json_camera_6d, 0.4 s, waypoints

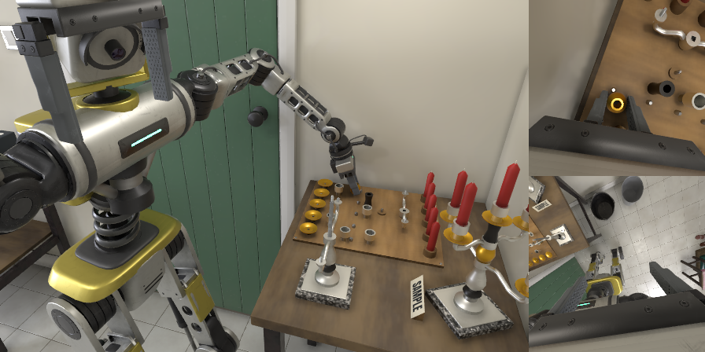R -139 -68 363, 4 87 50, -45 46 -76, 110. L 289 37 1183, 42 82 39, -19 49 -85, 33. Base. Camera 648, -3 -87 -50
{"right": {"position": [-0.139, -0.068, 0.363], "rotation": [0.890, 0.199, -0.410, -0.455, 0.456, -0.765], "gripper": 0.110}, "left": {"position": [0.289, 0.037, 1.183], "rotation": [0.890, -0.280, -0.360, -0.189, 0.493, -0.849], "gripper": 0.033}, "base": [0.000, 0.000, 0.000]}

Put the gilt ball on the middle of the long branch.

{"right": {"position": [-0.139, -0.068, 0.363], "rotation": [0.890, 0.199, -0.410, -0.455, 0.456, -0.765], "gripper": 0.110}, "left": {"position": [0.255, 0.010, 1.046], "rotation": [0.738, -0.100, -0.667, -0.575, 0.424, -0.700], "gripper": 0.027}, "base": [0.000, 0.000, 0.000]}
